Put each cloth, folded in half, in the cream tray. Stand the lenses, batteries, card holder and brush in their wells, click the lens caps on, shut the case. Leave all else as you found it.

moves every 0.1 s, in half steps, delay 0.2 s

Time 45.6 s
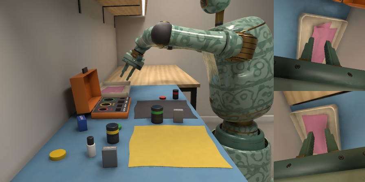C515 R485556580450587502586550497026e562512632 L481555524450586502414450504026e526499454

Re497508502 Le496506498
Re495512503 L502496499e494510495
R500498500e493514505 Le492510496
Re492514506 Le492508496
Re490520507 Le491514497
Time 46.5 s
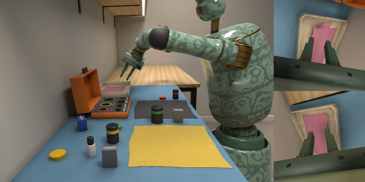C515 R485555580450586502586550497026e560517634 L481555524450586502414450504026e523503453

Re486522505 L502500499e489516498
Re486522505 Le490518500
Re488518501 L500500500e490516500
R502498499e491514501 Le493512500
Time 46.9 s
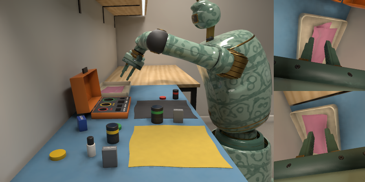C515 R486555580450586502586550496026e557522635 L481555524450586502414450504026e521506452

R502500499e493512500 L502500499500498500500e496508501
Re493510500 Le496508501
hold
hold
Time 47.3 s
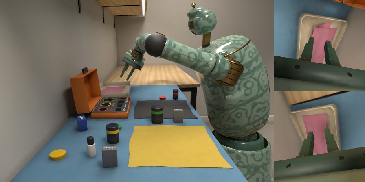C515 R486555580450586502586550496026e555525636 L481555524450586502414450504026e519509452

hold
hold
hold
L500500500496508498500
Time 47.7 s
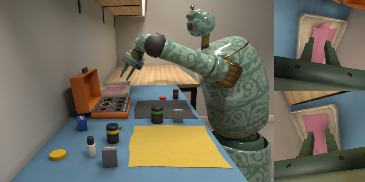C515 R486555580450586502586550496026e555526636 L481555524450586502414450503026e519509452

L500500500492514496500
L497500502488520496500
L494500502485526496500
L492500503484530494500
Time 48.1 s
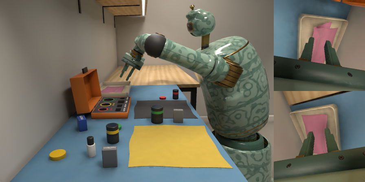C515 R485555580450587502586550496026e555526636 L481555524451587502413451509026e519509453

L491502501484530494500
L490502502484528494500
L488502504484528494500
L488500504482528495500
